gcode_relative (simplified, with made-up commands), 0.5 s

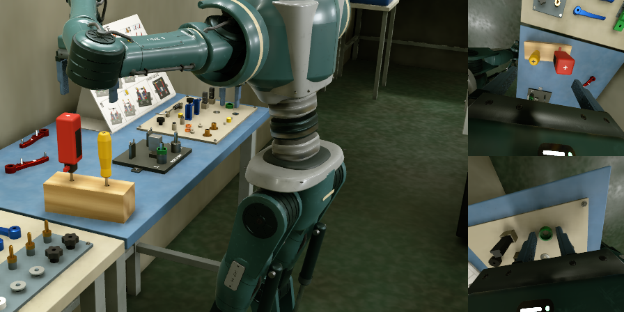R 437 -458 16, 0 1 -100, -98 -17 0, 39. L 311 330 274, 0 0 -100, 98 18 0, 110. Base. Camera -678 1374 734, 47 -79 -39, -85 -53 4

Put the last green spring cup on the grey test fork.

T1 G91 G1 X0.1 Y-0.4 Z-0.8 A0.1 B-0.4 C0.0 S0.8
